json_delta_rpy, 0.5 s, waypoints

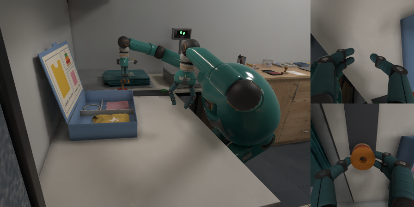R 591 -344 858, 0 0 -100, 7 100 0, 48, tips 0 -32 145, 12 33 147, -12 32 146. L 409 170 901, 9 1 -100, 88 -47 7, 35, tips 0 27 145, 12 -26 146, -12 -26 146. Base. Camera 732 903 1243, -25 -88 -40, -97 26 4

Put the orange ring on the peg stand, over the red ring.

{"right": {"position": {"x": 15.4, "y": -2.2, "z": -4.2}, "rotation": {"roll": -0.2, "pitch": -0.2, "yaw": 0.0}, "grip": 0.26, "thumb": {"thumb_x": 0.0, "thumb_y": 13.4, "thumb_z": -2.9}, "index": {"index_x": 0.0, "index_y": -11.9, "index_z": -2.0}, "middle": {"middle_x": 0.0, "middle_y": -9.8, "middle_z": -1.9}}, "left": {"thumb": {"thumb_x": 0.0, "thumb_y": 1.0, "thumb_z": 0.3}, "index": {"index_x": 0.0, "index_y": 0.2, "index_z": 0.0}, "middle": {"middle_x": 0.0, "middle_y": -0.1, "middle_z": -0.1}}, "base": {"forward": -0.1, "left": 0.2, "turn_left": 0.0}}
